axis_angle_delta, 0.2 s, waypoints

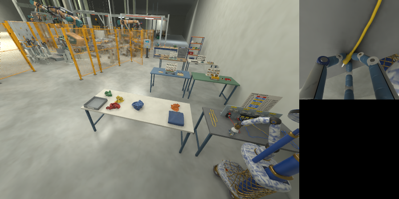R 328 248 15, 0 0 -100, -84 -54 0, 18, tips 0 -17 147, 14 8 147, -16 9 147. Base. Camera -909 1343 1305, 80 16 -58, 23 -97 5

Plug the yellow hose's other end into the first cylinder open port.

position: 0.0 -0.1 -0.8; rotation: -0.69 0.72 -0.11 0.4; gripper: 0.0; thumb: 0.0 1.9 -0.9; index: -2.0 -1.1 -1.4; middle: 2.2 -1.2 -1.4
base: 0.0 -0.1 0.0
